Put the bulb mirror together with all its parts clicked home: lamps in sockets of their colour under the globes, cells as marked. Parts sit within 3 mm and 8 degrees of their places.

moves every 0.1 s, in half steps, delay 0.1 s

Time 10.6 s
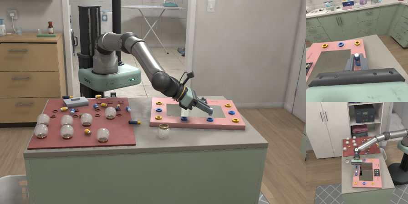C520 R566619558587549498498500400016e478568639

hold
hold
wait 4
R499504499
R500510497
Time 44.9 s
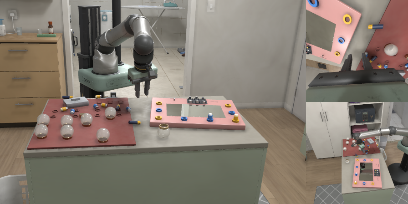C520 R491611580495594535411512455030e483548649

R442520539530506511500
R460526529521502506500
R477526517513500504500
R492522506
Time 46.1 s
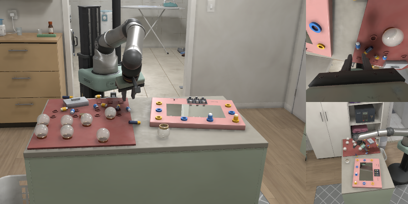C520 R481617586490586550409513460030e482552646

R501536501
R501546499
R499548499
R500538500
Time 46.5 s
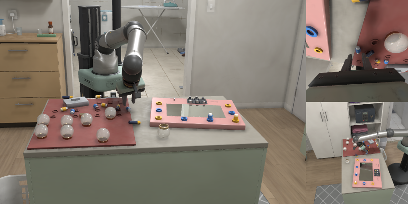C520 R481625586490586550409513460030e483557645

R500524500
R500510500
hold
hold
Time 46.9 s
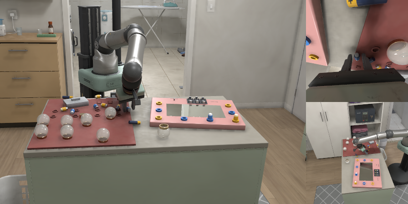C520 R481630586490586550409513460030e483558645

R500500500500500500490
hold
hold
hold
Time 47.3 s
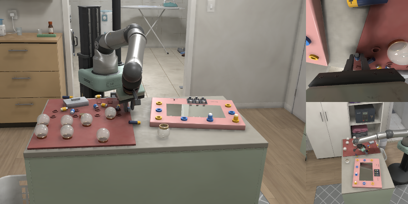C520 R481630586490586550409513460020e483558645

R500500500500500500480
hold
hold
hold
R500486500
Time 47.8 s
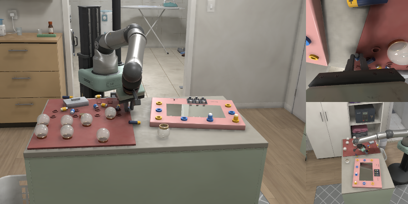C520 R481630586490586550409513460016e483558645

R504470498499500499500
R524454492495494490500
R549446485489490482500
R574454478483486474500
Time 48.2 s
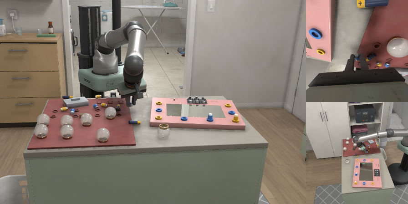C520 R487621585495588546412518456016e483553646

R592466476480482465500
R599474475477480463500
R602480474476480464500
R605484477476478464500
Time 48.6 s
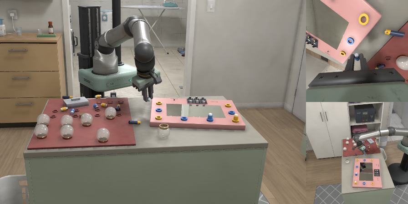C520 R508614579513594532426530440016e484549649

R605488480476478464500
R605490483476480464500
R607492484476480464500
R606494486474480463500
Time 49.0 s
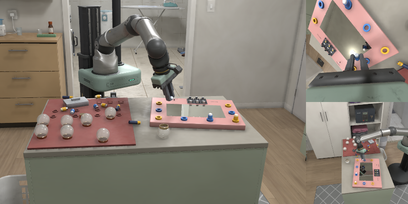C520 R532612575534592519447535423016e486548651

R607496490473480464500e519500512
R609498491473480464500e520506513
R610502495472480463500
R606504500472482463500
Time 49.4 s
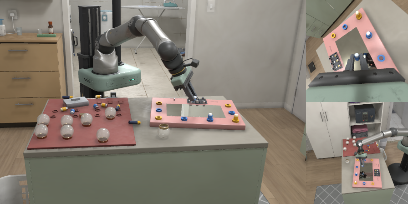C520 R555611573556583508469529409016e490550652

R606502505470482462500
R607506508470482462500
R602508510470482462500
R591512513470484464500
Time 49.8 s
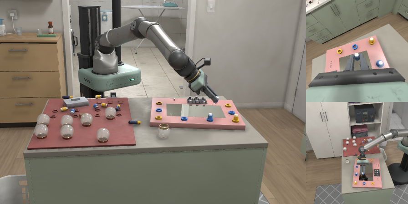C520 R579612575577564501489514402016e493553653

R574516514475488469500
R550524511482492478500
R529534507490496488500
R513528504
